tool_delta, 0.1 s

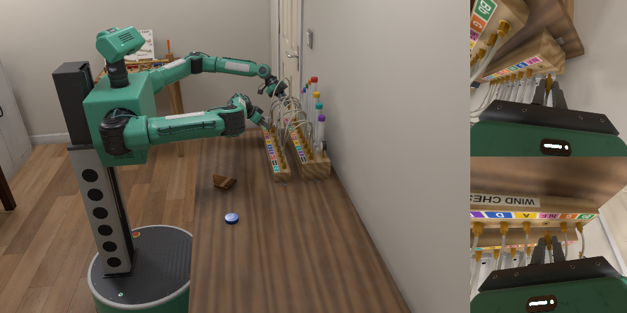R 103 806 1722, 64 71 28, -40 -1 92, 15. L 221 767 1891, 54 70 -47, 66 -1 75, 15. Base. Camera 921, -3 49 87, 100 6 0

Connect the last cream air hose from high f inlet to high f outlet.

R497499526500500500485 L487483538500500501485 B500500500
